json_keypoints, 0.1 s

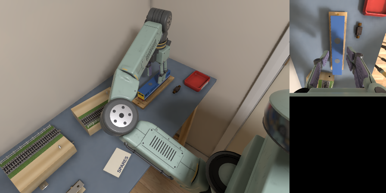R 637 -247 95, 0 0 -100, -100 0 0, 52. Base. Camera 298 276 636, 41 -54 -74, -79 -61 1
{"arm": {"points": [637.0, -246.8, 214.6, 672.7, -246.4, 94.5, 600.9, -246.8, 94.7]}, "base": [0.0, 0.0, 0.000]}

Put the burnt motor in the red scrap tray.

{"arm": {"points": [623.8, -256.6, 215.2, 655.9, -256.1, 95.2, 591.7, -256.5, 95.2]}, "base": [0.0, 0.2, 0.000]}
